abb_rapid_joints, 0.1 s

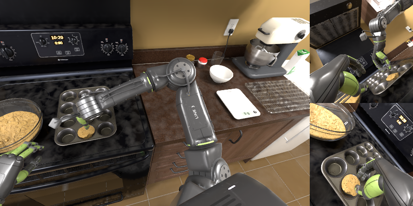R joints -49 145 54 104 82 -68 90, 540 -188 990, 0 2 -100, 93 -38 0, 18, tips 15 29 124, 24 62 125, 6 62 125, -10 40 64, -21 39 58. L joints 108 40 -119 97 -120 -27 -140, 541 -5 1040, 28 -77 -57, -21 53 -82, 23, tips 15 -28 124, 23 -66 125, 6 -65 125, -10 -40 66, -21 -39 60. Torso joints 332. Camera 141 35 1570, 27 -62 -73, -86 -49 10
T_ROB_R: MoveAbsJ [-49.3,145.4,53.7,103.7,81.7,-68.4,89.5], vmax, fine, tool0;
T_ROB_R: g_MoveTo 17.6;
T_ROB_R: Set_thumb [14.9,29.4,124.4];
T_ROB_R: Set_index [23.8,62.0,125.3];
T_ROB_R: Set_middle [6.3,61.8,125.1];
T_ROB_R: Set_ring [-9.6,40.2,63.6];
T_ROB_R: Set_little [-21.0,39.1,57.6];
T_ROB_L: MoveAbsJ [107.8,40.1,-119.5,96.8,-120.1,-27.5,-139.8], vmax, fine, tool0;
T_ROB_L: g_MoveTo 22.6;
T_ROB_L: Set_thumb [14.7,-27.9,124.5];
T_ROB_L: Set_index [23.3,-65.6,124.9];
T_ROB_L: Set_middle [6.1,-65.4,125.0];
T_ROB_L: Set_ring [-9.7,-40.0,66.2];
T_ROB_L: Set_little [-21.0,-39.4,59.6];
Set_torso [331.5];

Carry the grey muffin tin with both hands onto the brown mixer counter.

T_ROB_R: MoveAbsJ [-47.9,143.6,53.3,102.6,83.3,-69.9,93.2], vmax, fine, tool0;
T_ROB_R: g_MoveTo 24.1;
T_ROB_R: Set_thumb [14.9,27.2,124.3];
T_ROB_R: Set_index [23.7,66.6,125.3];
T_ROB_R: Set_middle [6.2,65.9,125.1];
T_ROB_R: Set_ring [-9.6,40.2,65.7];
T_ROB_R: Set_little [-20.9,39.1,58.6];
T_ROB_L: MoveAbsJ [107.8,40.0,-119.4,96.7,-120.0,-27.4,-139.9], vmax, fine, tool0;
T_ROB_L: g_MoveTo 22.4;
T_ROB_L: Set_thumb [14.6,-28.2,123.6];
T_ROB_L: Set_index [23.3,-65.8,125.0];
T_ROB_L: Set_middle [6.1,-65.5,125.0];
T_ROB_L: Set_ring [-9.9,-40.1,65.7];
T_ROB_L: Set_little [-21.4,-39.3,58.9];
